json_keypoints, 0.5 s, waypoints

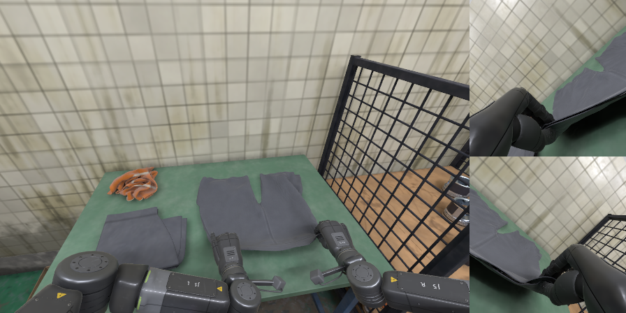R 450 -357 903, 57 -14 -81, 82 -1 58, 0, tips 17 40 124, 22 52 126, 6 48 125, -12 47 122, -28 49 109. L 452 -45 904, 57 14 -81, -82 1 -57, 0, tips 14 -37 124, 22 -49 125, 4 -48 126, -12 -47 122, -28 -88 110. Base. Head -9 34. Camera 79 -16 1504, 82 -12 -57, -15 -99 0
{"right": {"points": [381.2, -339.9, 1000.4, 441.4, -356.6, 897.4, 457.7, -356.7, 908.9], "thumb": [17.0, 39.6, 124.5], "index": [22.3, 51.9, 126.2], "middle": [5.7, 48.4, 125.3], "ring": [-12.4, 46.9, 121.8], "little": [-28.0, 48.9, 109.5]}, "left": {"points": [383.2, -62.0, 1001.0, 443.4, -45.4, 898.0, 459.8, -45.6, 909.5], "thumb": [13.6, -37.1, 124.1], "index": [21.7, -48.9, 125.2], "middle": [4.2, -48.2, 126.2], "ring": [-12.1, -46.8, 121.9], "little": [-27.8, -87.6, 109.7]}, "base": [0.0, 0.0, 0.000], "head": [-0.149, 0.600]}

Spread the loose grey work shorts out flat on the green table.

{"right": {"points": [342.1, -339.6, 967.3, 401.8, -356.4, 864.1, 418.3, -356.5, 875.7], "thumb": [20.8, 78.1, 102.0], "index": [17.9, 26.3, 112.9], "middle": [5.2, 37.1, 118.7], "ring": [-12.4, 48.1, 121.7], "little": [-27.9, 49.7, 109.4]}, "left": {"points": [343.6, -61.6, 967.8, 403.7, -45.0, 864.8, 420.1, -45.1, 876.3], "thumb": [20.0, -75.3, 103.2], "index": [17.7, -26.2, 112.9], "middle": [5.7, -35.6, 118.6], "ring": [-12.2, -47.2, 122.0], "little": [-27.7, -88.6, 109.7]}, "base": [-0.2, 0.1, 0.000]}
